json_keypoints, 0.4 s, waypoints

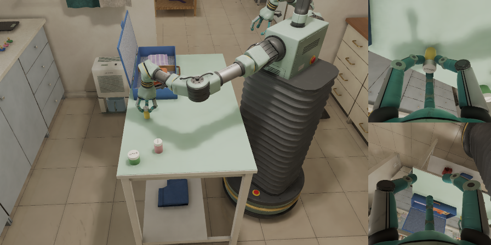R 379 -223 1080, 34 13 -93, -56 82 -9, 60, tips 0 -38 147, 33 19 147, -33 19 147. L 401 644 910, 10 7 -99, -94 -33 -12, 25, tips 0 20 147, 17 -10 146, -19 -11 147. Base. Camera -601 1302 1855, 55 -51 -66, -68 -73 -1
{"right": {"points": [338.8, -238.6, 1191.5, 401.8, -256.1, 1083.3, 357.1, -190.4, 1076.0], "thumb": [0.0, -37.8, 146.8], "index": [32.8, 19.0, 146.5], "middle": [-32.7, 19.0, 146.6]}, "left": {"points": [389.3, 636.1, 1029.4, 380.3, 636.8, 907.7, 422.6, 651.9, 913.0], "thumb": [0.0, 20.0, 146.7], "index": [16.8, -9.8, 146.2], "middle": [-19.4, -11.2, 146.7]}, "base": [0.0, 0.0, 0.000]}

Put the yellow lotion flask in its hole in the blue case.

{"right": {"points": [338.8, -238.9, 1191.5, 401.8, -256.2, 1083.3, 357.0, -190.5, 1076.1], "thumb": [0.0, -37.9, 146.8], "index": [32.9, 19.0, 146.5], "middle": [-32.9, 19.0, 146.5]}, "left": {"points": [394.0, 633.0, 1062.0, 391.9, 636.1, 941.1, 420.5, 646.3, 944.7], "thumb": [0.0, 13.4, 144.6], "index": [10.0, -5.7, 143.3], "middle": [-11.4, -6.1, 143.5]}, "base": [0.0, 0.1, 0.000]}
